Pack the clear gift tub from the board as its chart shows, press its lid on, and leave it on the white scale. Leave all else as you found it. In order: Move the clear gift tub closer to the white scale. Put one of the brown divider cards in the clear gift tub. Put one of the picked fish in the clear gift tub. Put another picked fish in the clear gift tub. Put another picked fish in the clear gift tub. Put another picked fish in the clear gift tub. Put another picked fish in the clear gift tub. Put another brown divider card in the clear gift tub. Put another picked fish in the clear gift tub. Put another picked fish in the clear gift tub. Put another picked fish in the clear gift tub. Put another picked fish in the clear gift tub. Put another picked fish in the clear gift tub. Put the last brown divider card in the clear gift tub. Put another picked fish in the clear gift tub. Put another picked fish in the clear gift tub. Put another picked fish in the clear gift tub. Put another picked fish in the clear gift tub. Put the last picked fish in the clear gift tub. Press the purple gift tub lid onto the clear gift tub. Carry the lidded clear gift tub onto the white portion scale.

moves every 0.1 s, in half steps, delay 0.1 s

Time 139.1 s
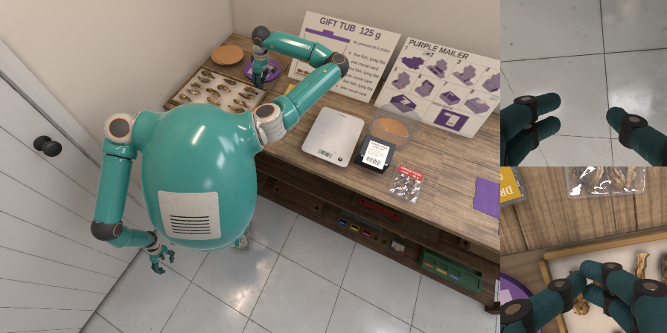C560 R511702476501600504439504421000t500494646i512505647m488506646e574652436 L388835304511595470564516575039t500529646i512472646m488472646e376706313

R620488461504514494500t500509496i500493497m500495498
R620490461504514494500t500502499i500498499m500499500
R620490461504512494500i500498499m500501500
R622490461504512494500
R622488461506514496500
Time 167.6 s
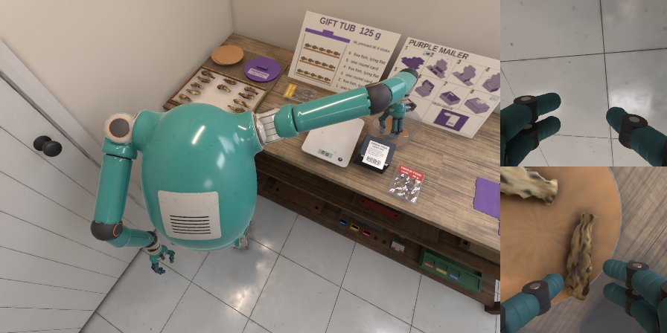C560 R639718416497593463520464409034t500474645i512525647m488525646e589642389 L388835304511595470564517575039t500529646i512472646m488472646e376706313

R502412506e497492486
R493406511e497492486
R475412518502504500500e497488486
R438444532504508498500e492480474
R401476547506510496500e492482467
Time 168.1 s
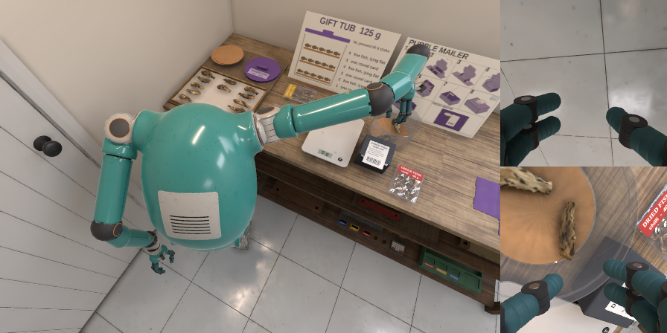C560 R635695419497594465517466408034t500473645i512525647m488525646e588638385 L388835304511595470564517575039t500529646i512472646m488472646e376705313

R384492554506512496500
R380496555506514498500
R379502553508514499500
R378506555508514499500
R378508555508514499500
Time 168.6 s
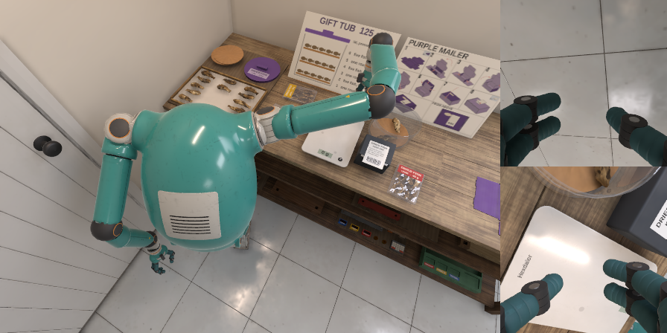C560 R604693433498596471506471404034t500473645i512525647m488525646e586634378 L388835304511595470564516575039t500529646i512472646m488472646e376706313

R380512555508514499500e508514524
R380514555508514499500e510520533
R380514555508512499500
R380516555508512499500
R379516553508514499500
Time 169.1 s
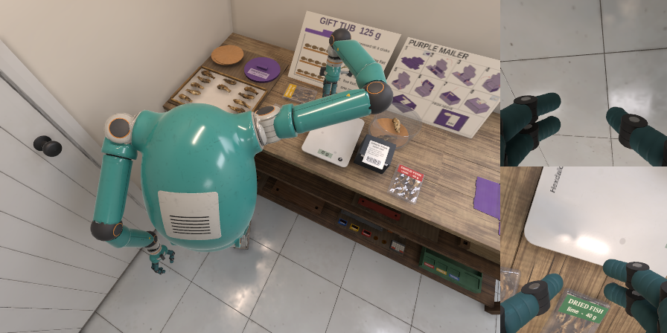C560 R575696446497597478495478403034t500473645i512525647m488525646e588638386 L388835304511595470564516575039t500529646i512472646m488472646e376706313

R381514553508514499500
R381512553508514499500
R381514553508514501500
R381514553508514501500e479536602
R381514553506514500500e468528607
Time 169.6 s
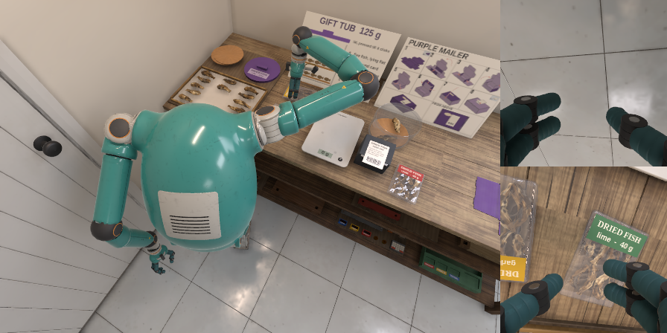C560 R539700462496599486481485403034t500473645i512525647m488525646e587647408 L388835304511595470564517575039t500529646i512472646m488472646e376706313

R381512553508514499500e454528610
R381514553508514499500e445530606
R381514553508514499500
R383514552508512499500
R381514553508512501500
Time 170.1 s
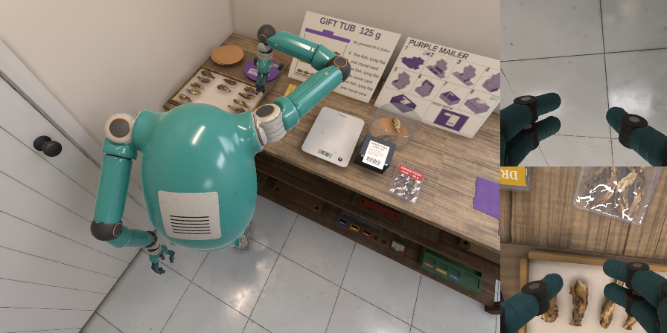C560 R506704476495600493469492405034t500473645i512525647m488525646e574655438 L388835304511595470564517575039t500529646i512472646m488472646e375705313

R381514553508514501500
R381514553508514501500
R385512552510512501500
R393512548508512501500
R416510536506510502500
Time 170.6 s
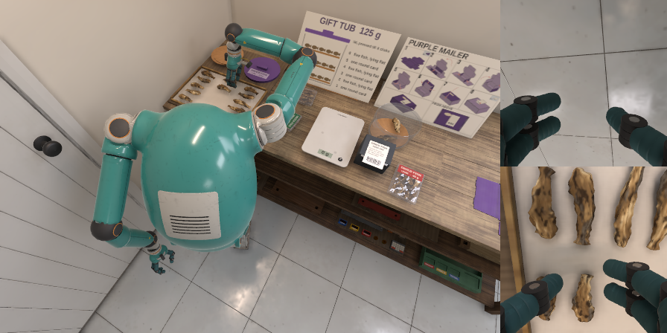C560 R475708490494600500458498409034t500473645i512525647m488525646e548660459 L388835304511595470564517575039t500529646i512472646m488472646e375706313

R444508526506506502500
R473504514
R492500505502502500500
hold
hold
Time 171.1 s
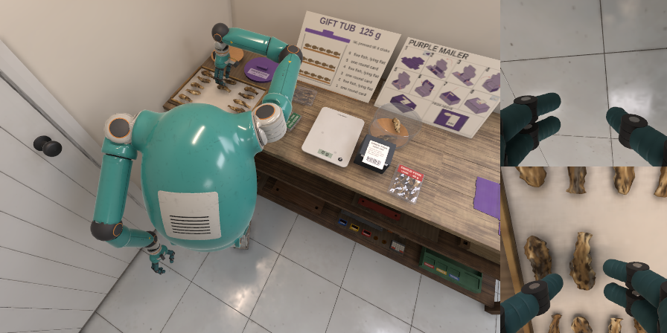C560 R464709495494600503454500411034t500473645i512525647m488525646e535661464 L388835304511595470564516575039t500529646i512472646m488472646e376706313

hold
hold
R488518505500492500500t500495500i500506500m500505500
R478534508498486498500e480510505
R478540508498486498500i500505500
R484536505500490498500
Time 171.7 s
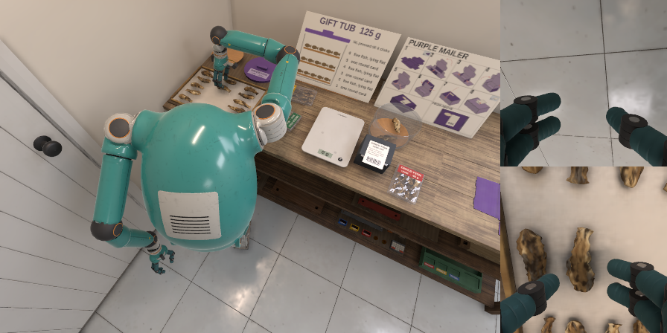C560 R461713496495600502460500409043t500469645i512529647m488529646e533662465 L388835304511595470564517575039t500529646i512472646m488472646e376705313

R494536500
R498530500500498500500
R500526500
R500522500
R500514500
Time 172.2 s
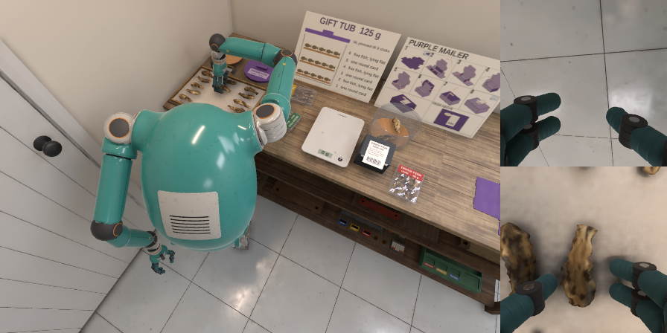C560 R460722496495600502463500407045t500468645i512531647m488530646e531666465 L388835304511595470564516575039t500529646i512472646m488472646e376705313

hold
hold
Rt500505500i500495500m500495500
hold
hold
Rt500505500i500495500m500496500
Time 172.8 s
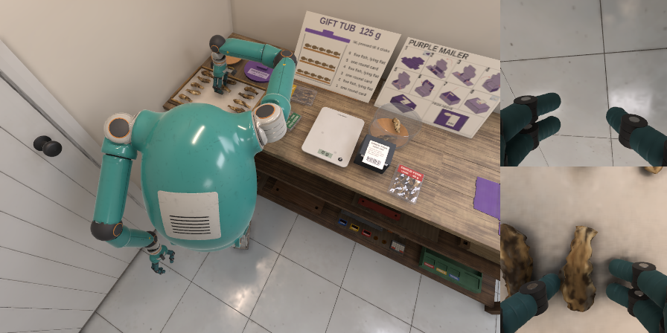C560 R460723496495600501463499407038t500472645i512529647m488526646e531667465 L388835304511595470564516575039t500529646i512472646m488472646e376705313

Rt500505500i500495500m500496500
Rm500496500
Rt500505500i500495500m500496500
Rt500505500i500495500m500496500
Rt500505500i500495500m500496500
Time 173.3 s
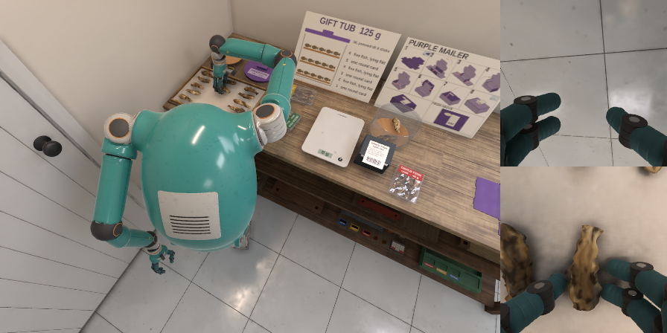C560 R460722496495600501463499407030t500478645i512528647m488522646e531667465 L388835304511595470564516575039t500529646i512472646m488472646e376705313

Rt500505500i500494500m500496500
Rt500505500m500496500
Rt500499500m500501500
Rt500499500i500494500m500501500
Ri500494500
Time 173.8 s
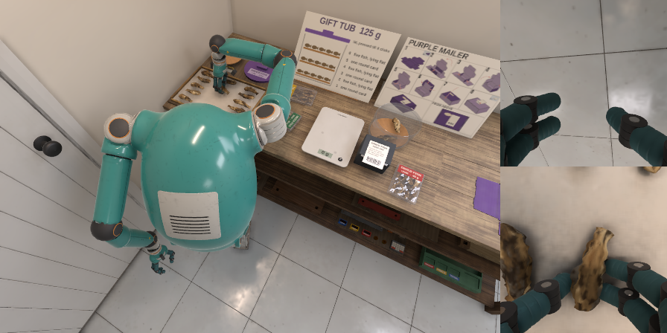C560 R460722496495600501463499407022t500483646i512526647m488519647e531667465 L388835304511595470564516575039t500529646i512472646m488472646e376705313

hold
Ri500493499
Ri500493499
Ri500493499
Ri500494500
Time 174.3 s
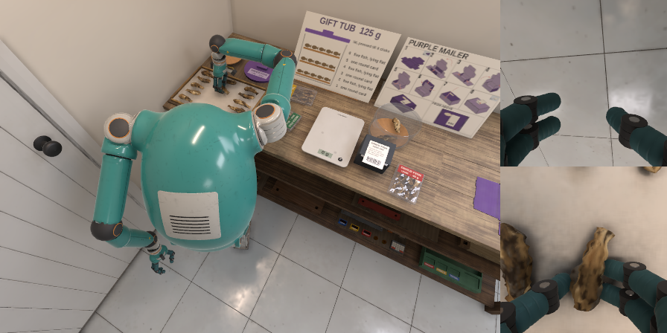C560 R460722496495600501463499407022t500482646i512522647m488520647e531667465 L388835304511595470564516575039t500529646i512472646m488472646e376705313

Ri500494500
Ri500494500
Ri500493499
Ri500493499
Ri500493499
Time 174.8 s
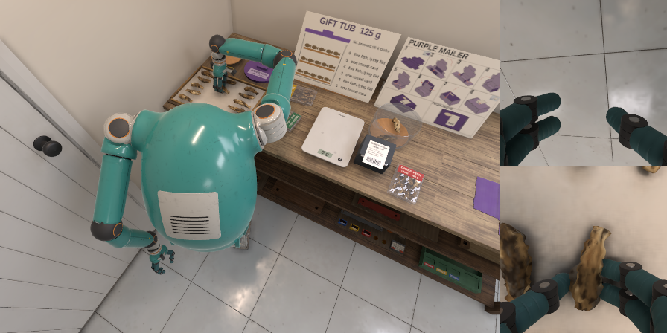C560 R460722496495600501463499407021t500481646i512519647m488520647e531667465 L388835304511595470564516575039t500529646i512472646m488472646e376705313

Ri500494500
Rt500502499i500498499m500499499
Rt500505498i500496498m500496499
Rt500509497i500494497m500494498
Rt500509497i500492497m500493498
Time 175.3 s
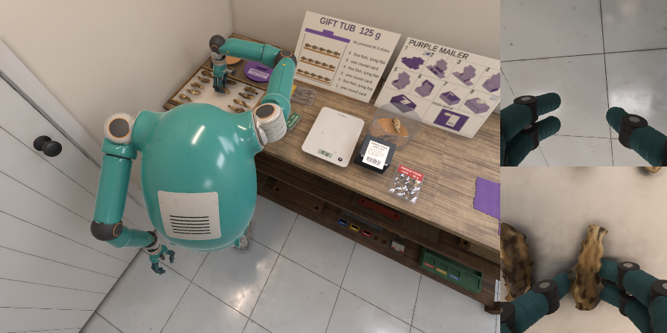C560 R460723496495600501463499407019t500482645i512518647m488519646e531667465 L388835304511595470564516575039t500529646i512472646m488472646e376705313

Ri500493498
R502488500
R502462500
R516440495
R541438485
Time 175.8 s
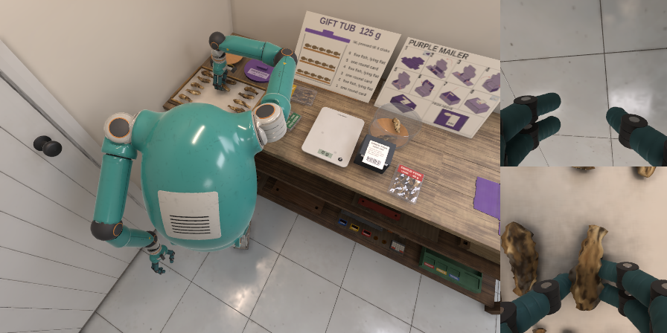C560 R460717496495600502463500407017t500483645i512517646m488519646e531665465 L388835304511595470564516575039t500529646i512472646m488472646e376705313

R574450471
R601470461498498502500
R615482456
R617486454
R619488451496498500500
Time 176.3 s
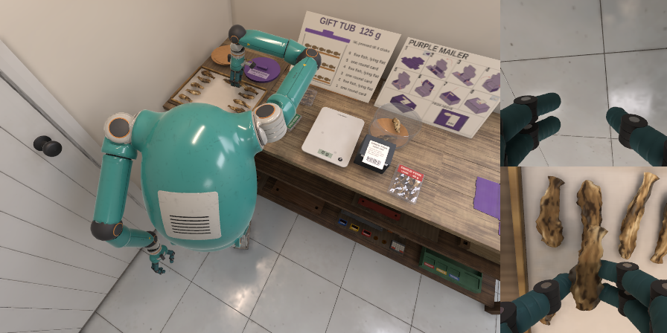C560 R484707487494600502464500407017t500483645i512517646m488519646e552660457 L388835304511595470564516575039t500529646i512472646m488472646e376705313

R619488451
R619486453e589474405
R617486454496500500500e579468396
R617486454496498502500e568468389
R617488454e558464382
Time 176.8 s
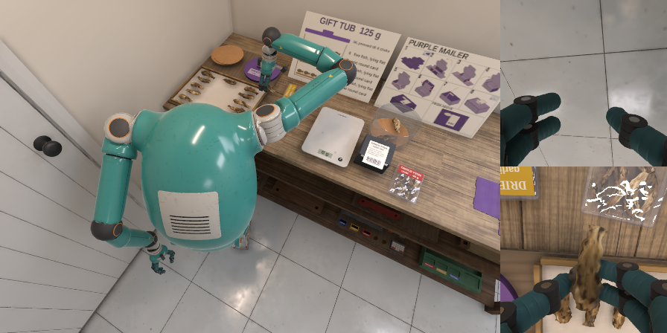C560 R513704476493600500465498407017t500483645i512517646m488519646e577654432 L388835304511595470564516575039t500529646i512472646m488472646e376706313

R619486455
R617488454498498500500
R619486453
R617486454498500500500
R617486454498500500500
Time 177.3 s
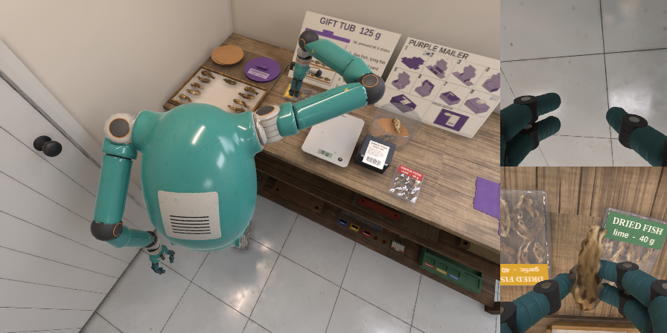C560 R549700462492600499466496406017t500483645i512517646m488519646e588643400 L388835304511595470564516575039t500529646i512472646m488472646e376705313

R617486454498498500500
R619486453498498500500e489476429
R619486453498498500500e490486443
R619488453498498500500
R617488454498498500500
